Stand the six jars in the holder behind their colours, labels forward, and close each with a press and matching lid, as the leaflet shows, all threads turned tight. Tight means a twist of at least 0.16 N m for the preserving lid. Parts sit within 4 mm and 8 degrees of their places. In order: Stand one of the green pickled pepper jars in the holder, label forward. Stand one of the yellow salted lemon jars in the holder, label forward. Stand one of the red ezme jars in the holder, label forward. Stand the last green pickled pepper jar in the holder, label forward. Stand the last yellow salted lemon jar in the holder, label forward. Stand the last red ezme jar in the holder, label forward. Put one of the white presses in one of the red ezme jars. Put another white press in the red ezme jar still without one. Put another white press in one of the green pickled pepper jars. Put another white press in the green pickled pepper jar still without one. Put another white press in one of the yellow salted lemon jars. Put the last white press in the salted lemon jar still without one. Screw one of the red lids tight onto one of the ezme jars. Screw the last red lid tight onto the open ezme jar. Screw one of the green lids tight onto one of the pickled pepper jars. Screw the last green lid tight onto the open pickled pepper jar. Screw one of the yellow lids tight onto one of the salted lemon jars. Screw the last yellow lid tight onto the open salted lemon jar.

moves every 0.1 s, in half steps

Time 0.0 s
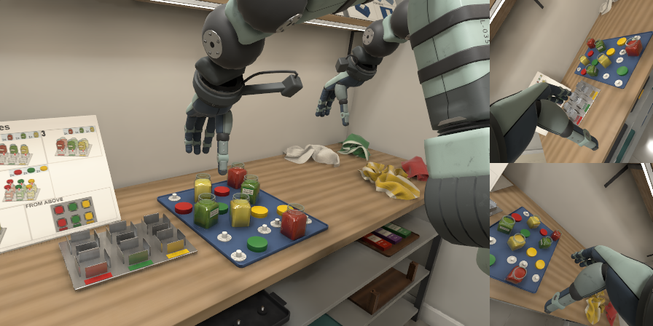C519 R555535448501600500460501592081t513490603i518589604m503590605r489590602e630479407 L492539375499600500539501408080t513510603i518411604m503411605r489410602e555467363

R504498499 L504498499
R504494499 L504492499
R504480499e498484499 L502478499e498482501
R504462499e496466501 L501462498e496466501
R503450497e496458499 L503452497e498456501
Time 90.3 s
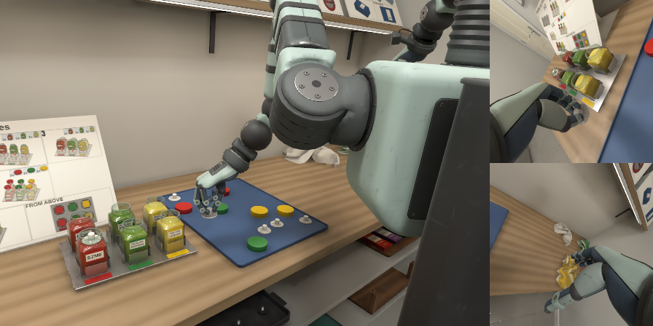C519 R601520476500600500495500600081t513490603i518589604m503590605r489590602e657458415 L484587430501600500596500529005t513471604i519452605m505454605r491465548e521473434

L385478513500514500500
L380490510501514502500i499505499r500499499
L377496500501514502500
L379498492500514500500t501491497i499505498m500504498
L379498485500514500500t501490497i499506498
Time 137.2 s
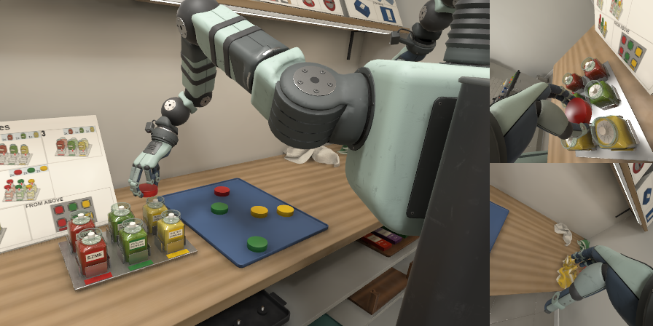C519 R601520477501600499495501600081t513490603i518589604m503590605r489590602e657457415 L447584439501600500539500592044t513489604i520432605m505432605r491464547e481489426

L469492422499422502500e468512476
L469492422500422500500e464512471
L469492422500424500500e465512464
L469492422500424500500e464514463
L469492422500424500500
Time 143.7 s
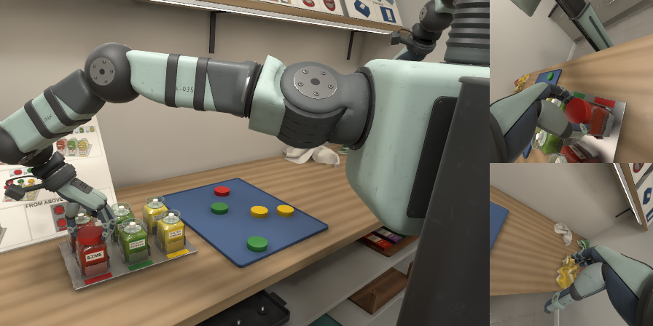C519 R601520477501600499495501600081t513490603i518589604m503590605r489590602e657457416 L429596405500600500401500490044t512490605i520433605m505433605r491464547e453512387

hold
Lt501489499i499505499m500505499
Lt500498500i500501500m500501500
Lt500501500i500499500m500499500
hold
Lt501500500i500499500m500499500
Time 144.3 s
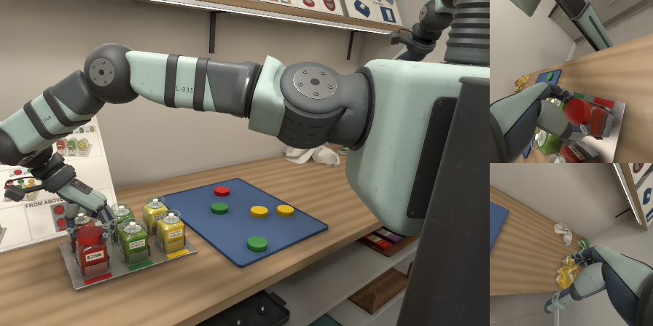C519 R601520477501600499495501600081t513490603i518589604m503590605r489590602e657457416 L429596405500600500401500490048t512492605i520432605m505431605r491464547e453512387

L504498499500500500500t501501500i500499500m500499500
Lt500504500i500496500m500496500
Lt500507500i500492500m500493500r500501503
Lt500505500r500501504
Lt500502500r500501504
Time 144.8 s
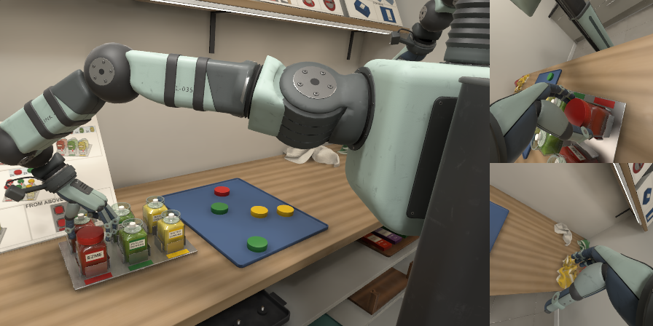C519 R601520477501600500495501600081t513490603i518589604m503590605r489590602e657457416 L429596405500600500401500490061t512498605i520424605m505424605r491465550e453512387

L501496498500484500500t500497500i500504500m500504500r500501506
L502494499500442500500t500496500
L502492499501424502500t500496500i500505500m500505500
L502494499500452500500t500496500i500505500m500505500
L502496499500484500500t500496500i500505500m500505500
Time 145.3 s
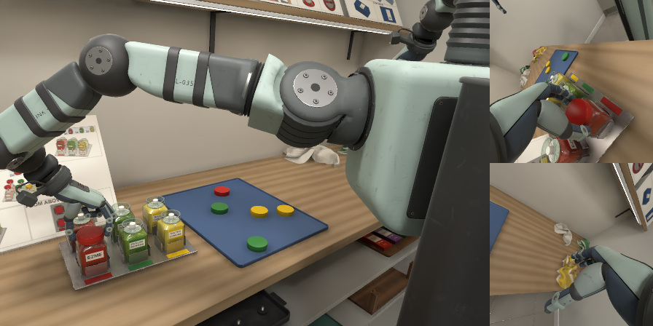C519 R601520476501600500495500600081t513490603i518589604m503590605r489590602e657457416 L429595405500600500412500452049t512493605i520431605m505431605r492466555e453509384

Lt500496500i500505500m500505500
Lt501500500i499500500m501500500
Lt501491499i499504499m500503499
Lt501480497i499509499m500508498r500500498
L503498497t502471494i499514498m499514497
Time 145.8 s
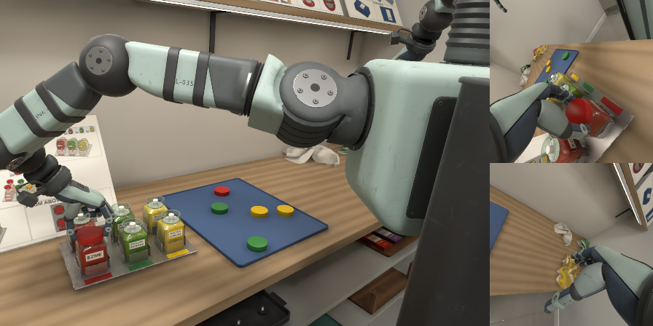C519 R601520476501600500495501600081t513490603i518589604m503590605r489590602e657457416 L429595405500600500413500451045t513490604i520433605m505433605r492466554e453509384

L503498497500518500500i499514498r500500497
L504498499500562500500t502471493i499517497m500516496
L504498499502598499500r500500498
L503498497502610499500r500500498
L503498497500612500500e519502588
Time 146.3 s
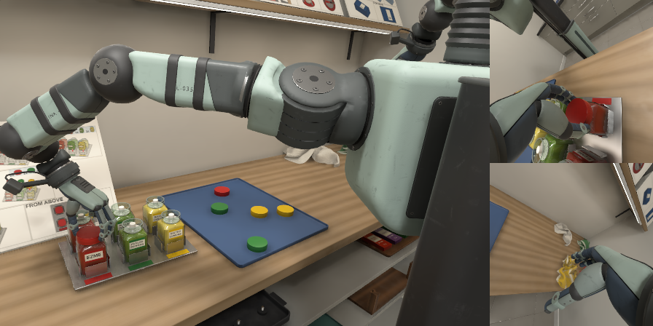C519 R601520477501600500495501600081t513490603i518589604m503590605r489590602e657457416 L429595405500600501402500521043t513490604i520434605m505434605r492466551e454513390

L506500498500612500500r500500498e540488617
L506500498499594498500e547492618
L503500497499552498500t496470493m501513496r500499498
hold
Lt491470493m501511497r500499498
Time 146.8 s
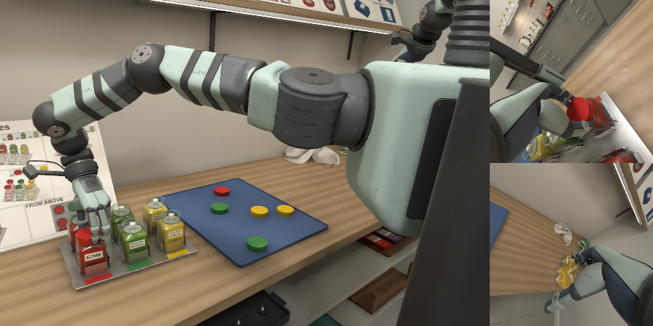C519 R601520477501600499495501600081t513490603i518589604m503590605r489590602e657458415 L429595406501600500427501568043t519490604i520434605m504436605r492465548e462511411

hold
L501498496500502500500t495482498i500509499m501507499
L501496498t500497500i500501500m500501500r500500501
L501494498501502502500t501500500i500499500m500500499
L501494498t500500499m500500499
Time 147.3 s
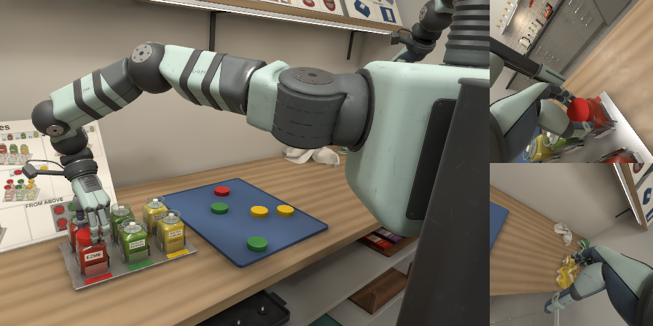C519 R601520477501600500495501600081t513490603i518589604m503590605r489590602e657458415 L429595406500600500427500568046t520492605i520432605m504434605r491465548e462511412

L504486499500498500500t499500500i500499500m501500500
L505466503500494500500t499500500i500499500m500499500
L511456516500482500500t500503500i500496500m500496500e497456484
L526464538501464502500t497506500i500493500m500492500r500501503
L541478561500448500500t496506500i500492500m501491500r500501504
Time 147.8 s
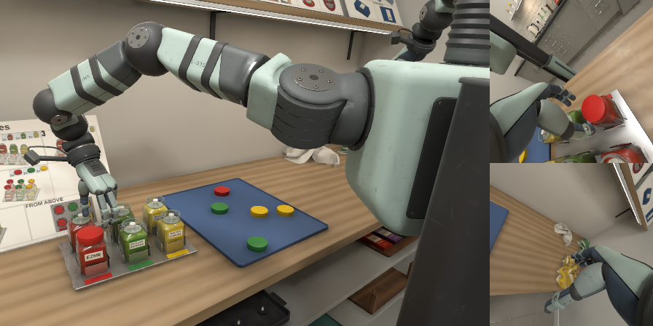C519 R601520476501600500495501600081t513490603i518589604m503590605r489590602e657457416 L432587412500600500415500553056t518497604i520427605m504428605r492465550e462503409

L550490579500436500500t495503500i500495500r500501505
L553496591500428500500r500501504
L556498592500426500500t497500500r500500503
L556498592500424500500
L556496592500424500500
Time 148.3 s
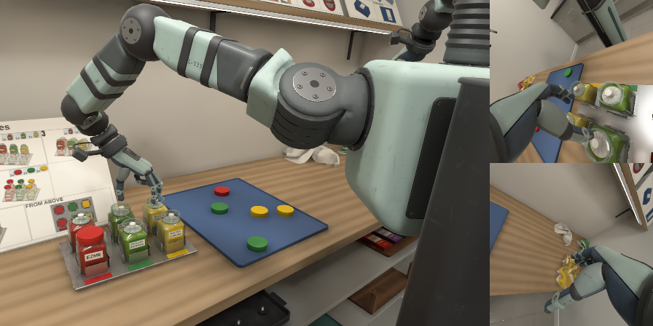C519 R601520477501600499495501600081t513490603i518589604m503590605r489590602e657457416 L446587436500600500401500487062t513499604i520423605m505424605r492466555e461496404

L556496592501426502500
L557498590501426502500
L555498590501426502500
L556498592502426501500e516472506
L556502592502426501500e518478513
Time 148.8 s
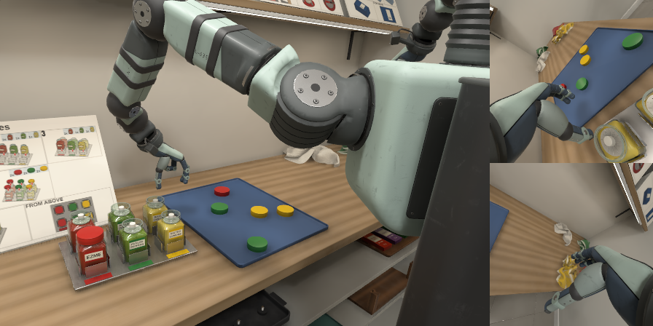C519 R601520477501600499495501600081t513490603i518589604m503590605r489590602e657457416 L461587462500600500432500427062t513499604i520423605m505424605r492466555e466488407

L555508588500426500500
L555516588500426500500
L553524589501426502500
L552532587501426502500
L552534587501424502500
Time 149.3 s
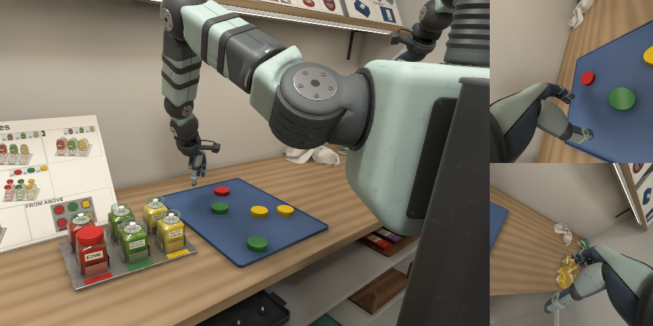C519 R601520477501600500495500600081t513490603i518589604m503590605r489590602e657457416 L475593486500600499495499400062t513499604i520423605m505424605r492466555e475487419

L552534587501424502500
L554532586501426502500
L553532582501430502500
L546528572501438502500
L537524556501450502500
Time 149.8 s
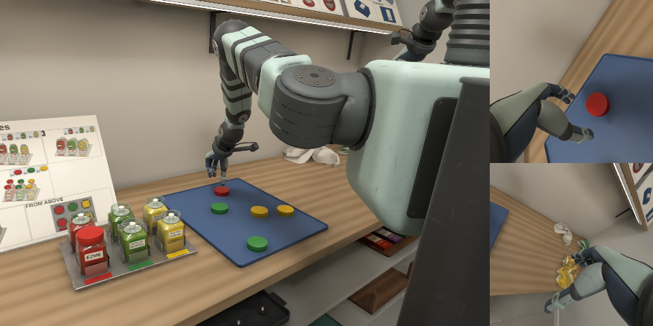C519 R601520477501600499495501600081t513490603i518589604m503590605r489590602e657457415 L487601508500600500555500416062t513499604i520423605m505424605r492466555e496498440

L526516538500466500500
L516508520500478500500
L506502507
hold
hold
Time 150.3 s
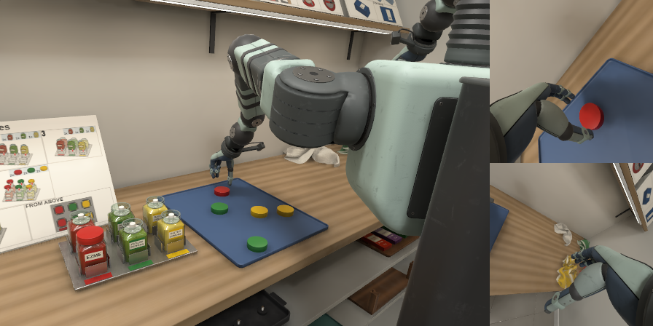C519 R601520476501600500495500600081t513490603i518589604m503590605r489590602e657457415 L490602513500600500566500425062t513499604i520423605m505424605r492466555e504504445

L501500498
hold
hold
L500508500
L502522499
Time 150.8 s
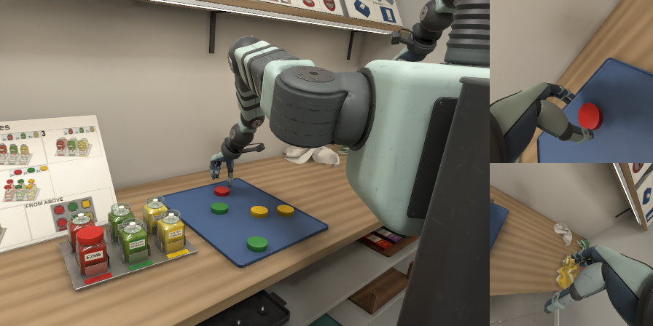C519 R601520476501600500495500600081t513490603i518589604m503590605r489590602e657457415 L490604513500600500565500424062t513499604i520423605m505424605r492466555e505505445

L501534498
L501538498t500498500i500501500m500501500
L500532500t500495500i500504500m500505500
L501522498t500494500i500505500
L501510496t500495500i500505500m500505500
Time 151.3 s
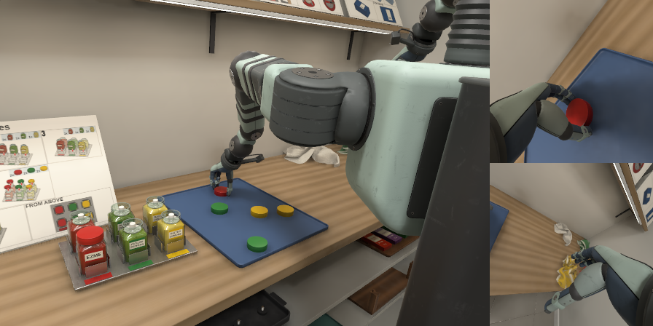C519 R601520477501600499495501600081t513490603i518589604m503590605r489590602e657457415 L490613513500600499565500424053t513494604i520428605m505428605r492466555e506512447

Lt500495500i500505500m500505500
Lt500495500i500505500m500505500
Lt500495500i500505500m500505500
Lt500498500i500501500m501500500
Lt500491500i500503500m500503500r500500499
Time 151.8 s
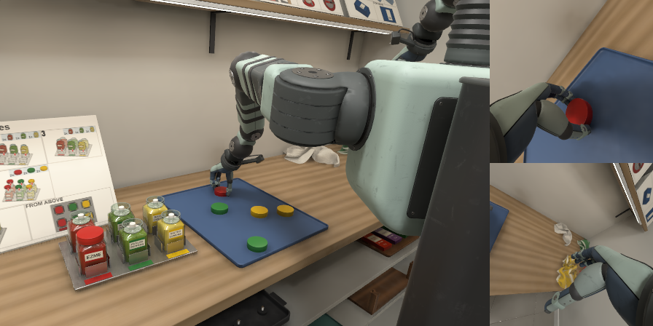C519 R601520477501600500495500600081t513490603i518589604m503590605r489590602e657457415 L490613513500600500565500424047t513492605i520432605m505432605r492466555e506513447

Lt501484498i499506499m500506499r500500497
Lt501482497i499508499m500508498
Lt501482497i499510499m500509498r500500498
Lm500510498r500500498
Lr500500498
Lr500500498
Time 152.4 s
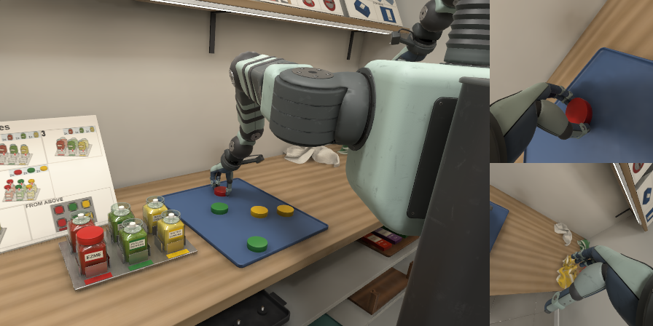C519 R601520477501600500495501600081t513490603i518589604m503590605r489590602e657457415 L490613513500600500565500424044t513489604i520432605m505432605r492466551e506513447

L501496498
L498478494500494500500r500499498
L493456490500484500500
L477446471500462500500
L459450445501442502500r500499498
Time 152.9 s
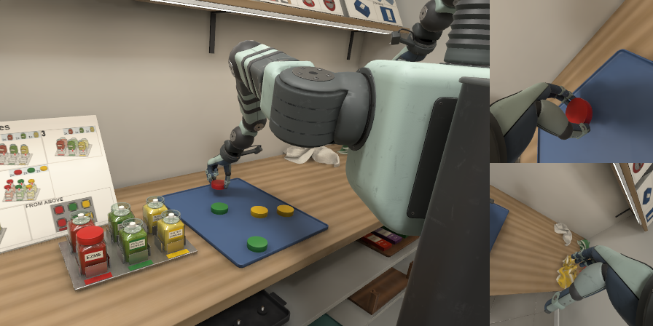C519 R601520477501600499495501600081t513490603i518589604m503590605r489590602e657457415 L487604508500600500579500439044t513489604i520432605m505432605r492465549e505507446

L446454428501430502500
L440458422498424501500
L437462418498420501500
L439462418499420502500
L438460416499420502500
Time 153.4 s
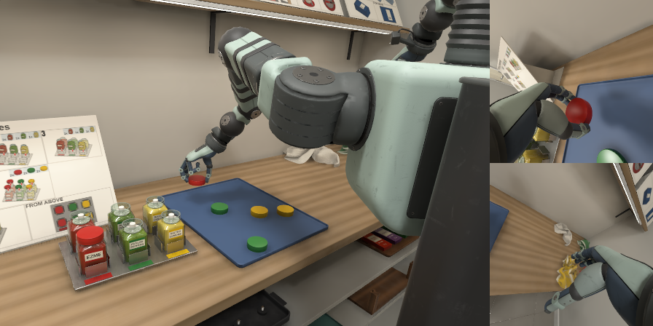C519 R601520477501600499495501600081t513490603i518589604m503590605r489590602e657457415 L471594488500600500600500505044t513489604i520432605m505432605r492464547e499501443

L436460417500422500500
L436464417500422500500e485488490
L436466417498422501500e496486495
L438472416498422501500e493494496
L436480415498422501500e483504492
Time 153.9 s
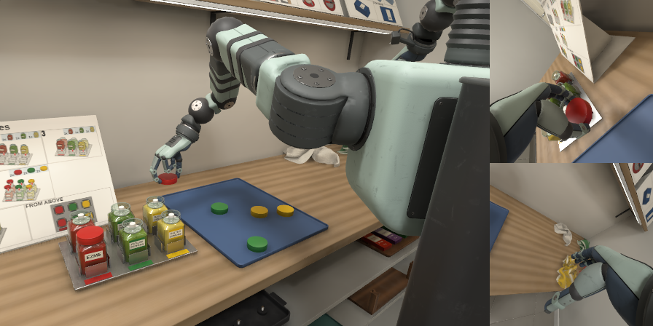C519 R601520476501600500495500600081t513490603i518589604m503590605r489590602e657457415 L453586465501600500571500571044t513489604i520432605m505432605r492464547e493497439

L435486413498422501500e472516489
L435490413499422502500e468524489
L434492411499422502500e465532487
L435490413500424500500e463538486
L435490413500424500500e460550483
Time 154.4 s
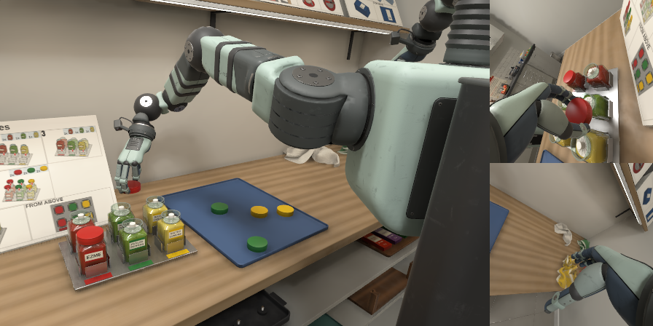C519 R601520477501600499495501600081t513490603i518589604m503590605r489590602e657457415 L435583443500600500505500600044t513489604i520432605m505432605r492464547e483502434

L437490412498424501500e461560480
L444492421500430500500
L453492432500440500500
L467492449500456500500
L482494466500470500500
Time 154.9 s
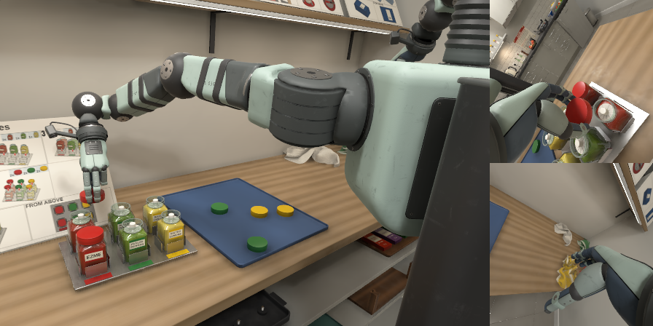C519 R600520476501600500495500600081t513490603i518589604m503590605r489590602e657457415 L421582425500600500453500588044t513489604i520432605m505432605r492464547e473515427

L492496481500484500500
hold
L503498497
hold
hold
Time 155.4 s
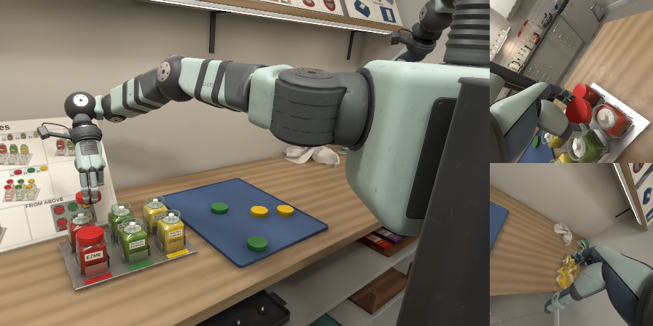C519 R601520477501600499495501600081t513490603i518589604m503590605r489590602e657458415 L421582424501600500449501586044t513489604i520432605m505432605r492464547e471516425

L498506494505500503500
L492516494510500505500
L487520491513500509500
L485520490515500510500
L487520491513500509500
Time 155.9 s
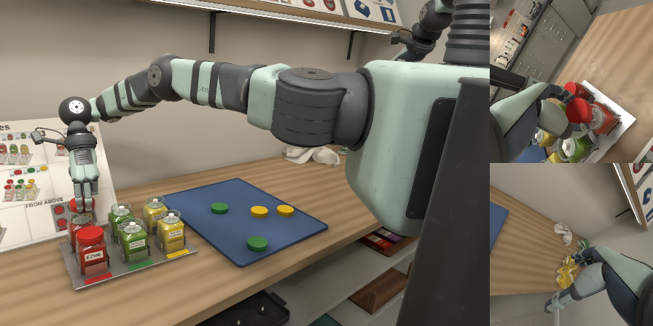C519 R601520476501600500495501600081t513490603i518589604m503590605r489590602e657457415 L417587423495599510449489585044t513489604i520432605m505432605r492464547e468516421

L492520494510500507500
L496520495508500506500
L501518498507500504500
L499512504
L496506509498500499500
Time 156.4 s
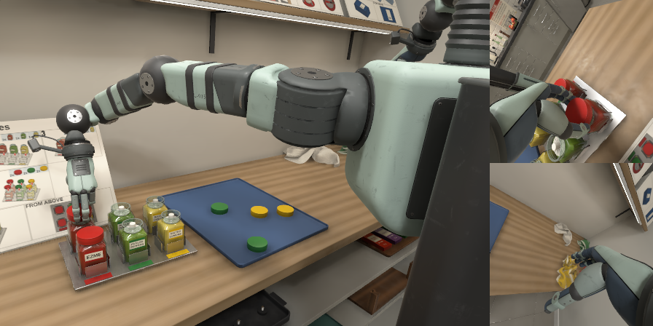C519 R601520476501600500495500600081t513490603i518589604m503590605r489590602e657458415 L415592423491598516449482584044t513489604i520432605m505432605r492464547e465517417

L495506510488500493500
L498506507480500487500
L502508501478500488500
L505512496485500492500
L505508494494500495500
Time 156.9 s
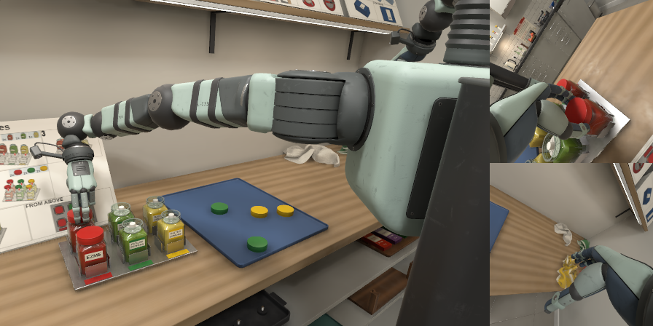C519 R601520476501600500495501600081t513490603i518589604m503590605r489590602e657457415 L415594424500600500449500586044t513489604i520432605m505432605r492464547e468530420

hold
hold
hold
L502506499502542499500
L501506498502584499500
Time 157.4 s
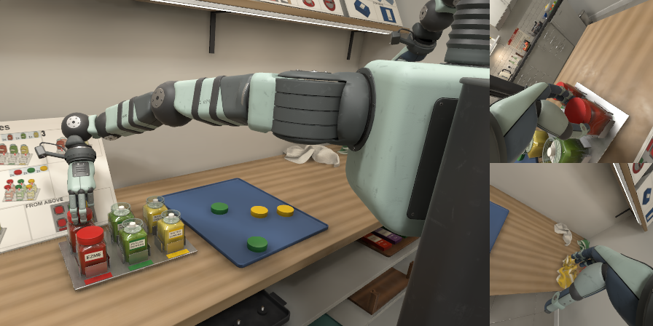C519 R601520476501600500495500600081t513490603i518589604m503590605r489590602e657457416 L415594424500600501467499594044t513489604i520432605m505433605r492464547e469529422

L503502497500598500500
L503500497498592501500
L503500495498592499500
L501500498499602498500
L503500497500612500500
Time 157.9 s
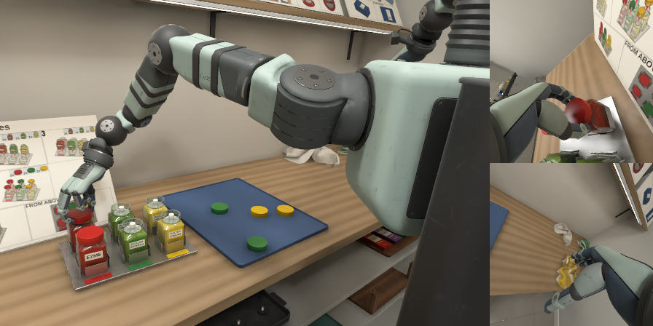C519 R601520476501600500495501600081t513490603i518589604m503590605r489590602e657457415 L415595424501600500553500585044t513490604i520433605m505433605r492464547e468503420

L504500499502614499500
L504500499500614500500
L504500499500614500500e495444447
L504500499502614499500
L504500499502614499500
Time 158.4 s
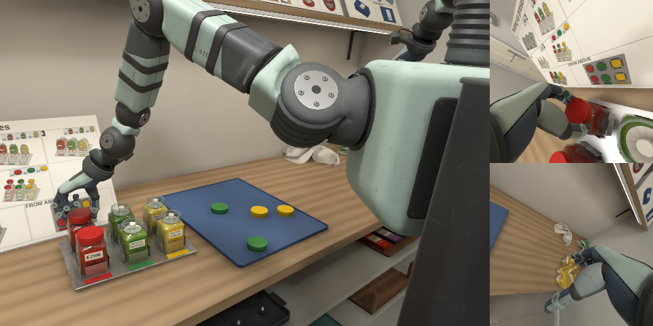C519 R601520477501600499495501600081t513490603i518589604m503590605r489590602e657457416 L415595424501600500600499497044t513490604i520433605m505433605r492464547e466486404

L504500499502614499500
L504500499502612499500
L504500499502614499500
L502500499502614501500
L502500499502614501500
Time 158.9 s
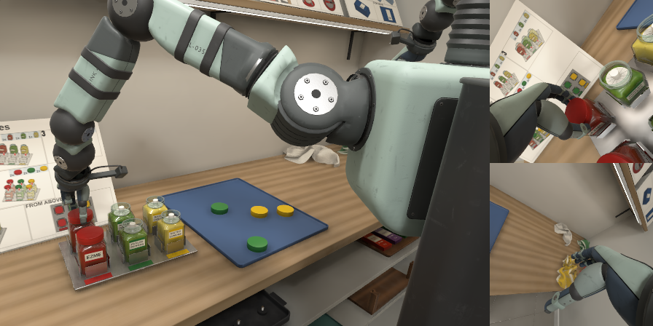C519 R601520476501600500495501600081t513490603i518589604m503590605r489590602e657457416 L415595424500600500548500412044t514490604i520433605m505433605r492464547e461488394

L502500499502614499500
L502500499502614499500
L504500499502608499500
L504500499502600501500
L501500498501584502500
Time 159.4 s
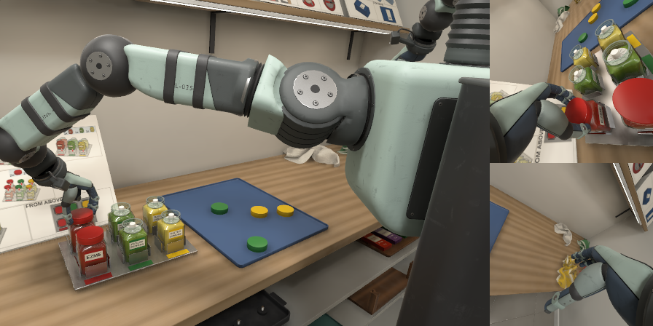C519 R601520476501600500495500600081t513490603i518589604m503590605r489590602e657458416 L415595424500600500454500411044t514490604i520433605m505433605r492464547e453509385

L499500496501568502500
L499500496500560500500t499481497i499508499m501508498
L499498498500556500500
L501498498502552499500
L501498498502548499500
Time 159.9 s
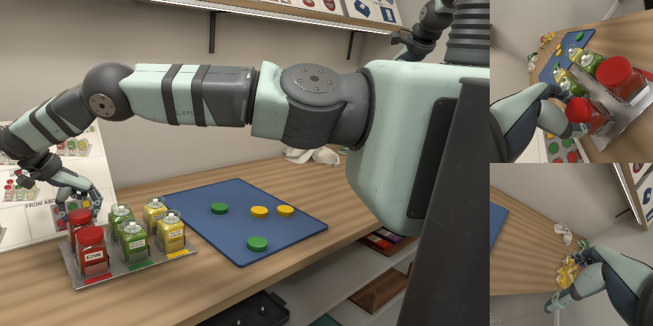C519 R601520477501600499495501600081t513490603i518589604m503590605r489590602e657457416 L415595424500600500415500447044t513489604i521432605m505432605r492464547e453519385

L502498499500546500500
L504500499500546500500
L506500498500540500500
L506500498500524500500
hold
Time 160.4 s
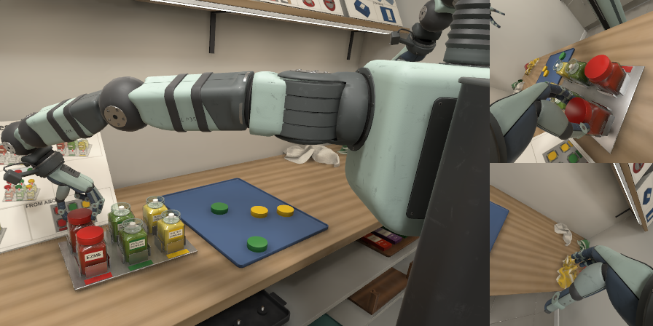C519 R601520477501600499495501600081t513490603i518589604m503590605r489590602e657457416 L415595424500600500403500476044t513489604i521432605m505432605r492464547e455525394

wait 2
Lt500489499i499506499m500506499
Lt500497500i500501500m500502500
Lt500501500i500499500m500499500
hold
Li500499500m500499500
L503498497t500501500i500499500m500499500
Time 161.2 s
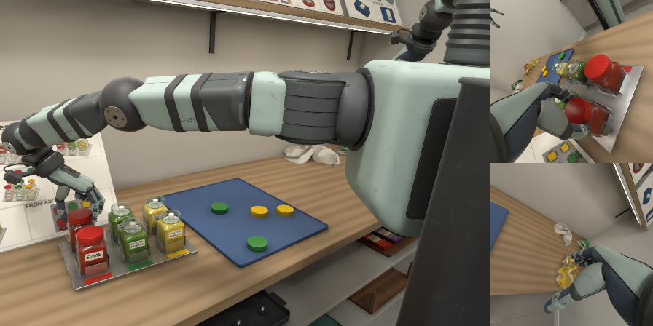C519 R601520476501600500495501600081t513490603i518589604m503590605r489590602e657457416 L415595424500600500403500476048t513491604i521430605m505430605r492464547e455525395

Lt500503500i500496500m500496500
Lt500508500i499493500m500492500r500501503
Lt500506500i499495500m500494500r500502505
Lm500497500r500502505
L503496497500494500500r500501505
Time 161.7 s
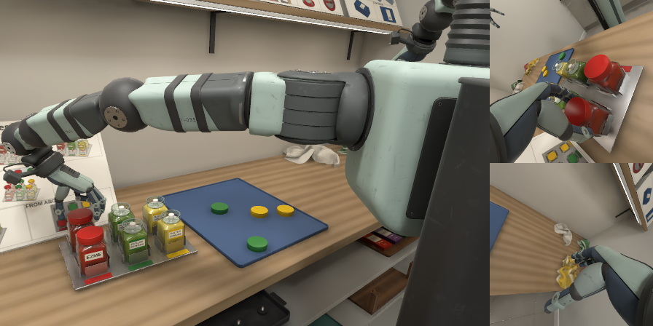C519 R601520476501600500495501600081t513490603i518589604m503590605r489590602e657457416 L415595424500600500403500476061t513498604i520424605m505423605r492466552e455526395

L503494497500474500500
L503492497499454502500t499500500
L503492497501446502500r500500501e487472448
L503494497502442501500r500500501
L505498496500436500500
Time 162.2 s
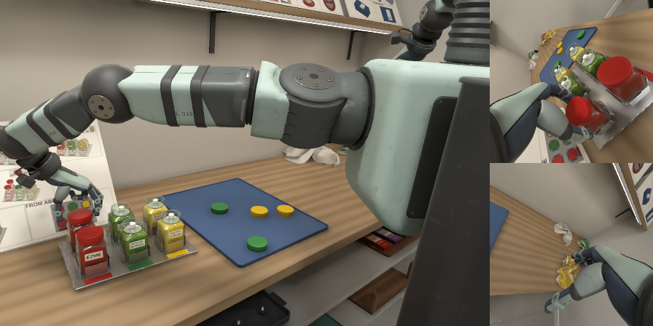C519 R601520476501600500495500600081t513490603i518589604m503590605r489590602e657457416 L414595424499600500423499437061t512498604i520424605m505423605r492466555e453520384

L506498498500432500500
L508498498502430499500
L508496500501430498500
L506494498501430498500
L503494497502424499500
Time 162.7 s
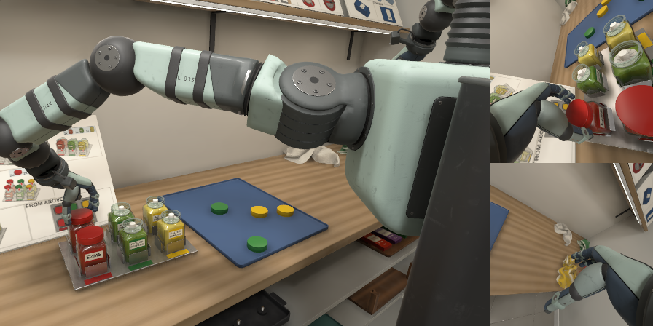C519 R601520477501600499495501600081t513490603i518589604m503590605r489590602e657457416 L415595424500600500477500403061t512498604i520424605m505423605r492466555e454510391

L501496496501410502500e528424554
L498498494499400502500t500496500i500503500m500503500
L501498496498396501500t500494500i500505500m500505500
L503500497500412500500i500505500m500505500
L505500496501454502500t500495500i500505500m500505500
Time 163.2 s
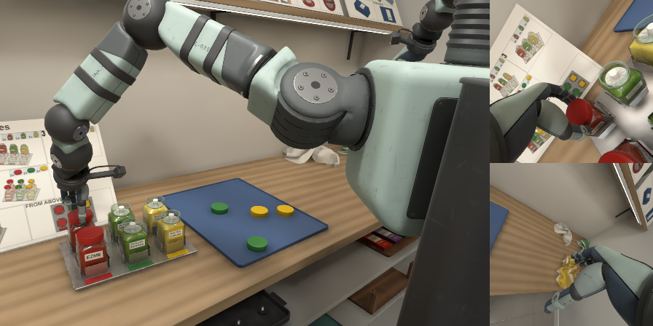C519 R601520477501600500495501600081t513490603i518589604m503590605r489590602e657457416 L415594424500600501557500418051t512493604i520429605m505428605r492466555e463492404

Lt500495500i500505500m500505500
L499500498498498501500t500495500i500505500m500505500
Lt500498500i500501500m500501500
Lt501486499i499506500m500505500r500500499
Lt501475496i499511499m500510498r500500497
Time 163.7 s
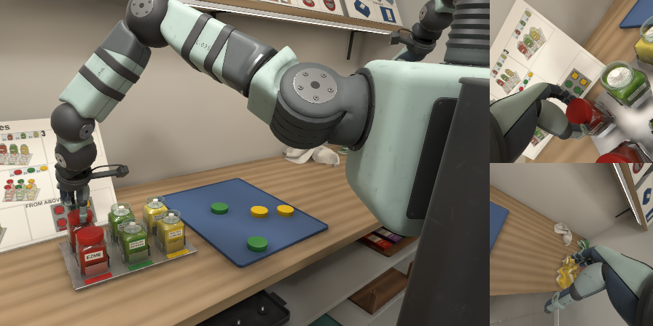C519 R601520476501600500495500600081t513490603i518589604m503590605r489590602e657457416 L415595424500600500559500419045t513490604i520432606m505431605r492466555e464491405

Lt502470493i499514498m499513497
L502498499502518499500i499514498r500500498
L502498499502558499500t502471492i498516497m500515496r500500498
L502498499500592500500t502471493r500500498
L502500499502606499500r500500498
